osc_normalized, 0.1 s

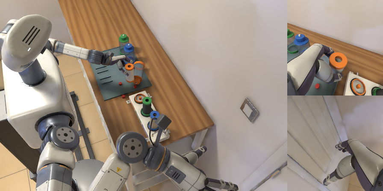R 435 -504 666, 88 0 -48, 6 -99 12, 96, tips 15 -12 123, 21 106 124, 4 106 125, -13 107 122, -28 104 102. L 482 301 172, 44 -54 -72, -78 -63 0, 42, tips 14 -16 124, 24 -73 126, 6 -75 126, -10 -43 56, -22 -42 51. Base. Camera 183 -637 1269, 23 54 -81, 93 -37 1

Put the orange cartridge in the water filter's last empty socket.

[0.000, 0.000, 0.000, 0.000, 0.000, 0.000, -1.00, 0.000, 0.000, 0.000, 0.000, 0.000, 0.000, 0.000, 0.000, 0.000, 0.000, 0.000, 0.000, 0.000, 0.000, 0.000, 0.018, -0.145, -0.018, -0.001, -0.008, -0.084, 0.43, 0.000, 0.000, 0.000, 0.000, 0.000, 0.000, 0.000, 0.000, 0.000, 0.000, 0.000, 0.000, 0.000, 0.000, 0.000, 0.000, 0.000, 0.000]
